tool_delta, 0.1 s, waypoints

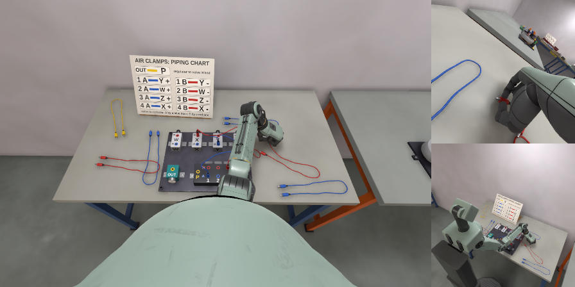R 264 802 551, -1 100 0, 100 1 -9, 1, tips 23 41 128, 25 68 130, 8 54 76, -13 51 67. Base. Head 0 56. Camera 810, 0 83 56, 100 0 0

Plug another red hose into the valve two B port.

R503502507499500507499t501508496i500492495m500500500r500500501 B499500500 E499500
